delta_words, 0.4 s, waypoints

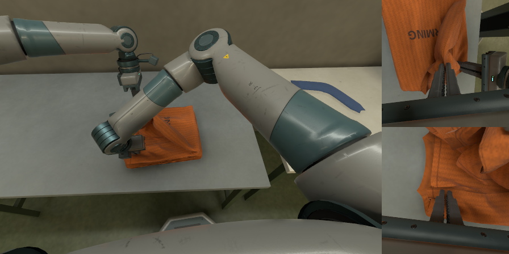R -229 626 310, -5 95 31, 99 0 15, 6. L -193 501 412, 5 94 -34, 15 -34 -93, 5. Base. Head -8 55. Camera 1484, 0 82 57, 100 0 0

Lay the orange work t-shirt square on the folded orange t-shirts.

R near 4 tipaway 0 open 2 L right 0 tipaway 0 close 1 B500500500
